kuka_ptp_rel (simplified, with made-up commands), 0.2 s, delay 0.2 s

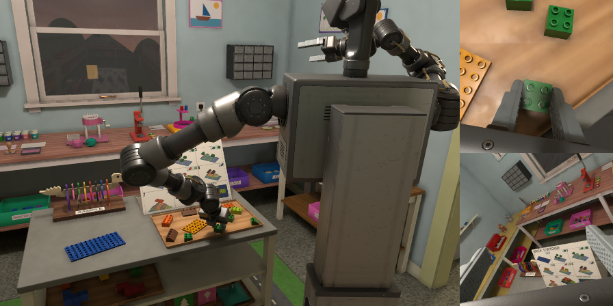R joints 99 24 -50 127 -65 -27 -21, 487 33 696, 55 82 -16, 71 -56 -43, 110. L joints -4 65 -52 116 -3 -36 -120, 341 357 27, 50 -18 -85, -35 -94 -1, 31. Torso joints 836. Base. Camera -878 341 738, 95 -2 -31, -1 -100 2

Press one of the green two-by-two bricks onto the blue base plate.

L: PTP_REL {A1 0.00, A2 1.25, A3 0.25, A4 1.62, A5 -0.50, A6 -0.58, A7 1.04}
L: GRIP(0.0)
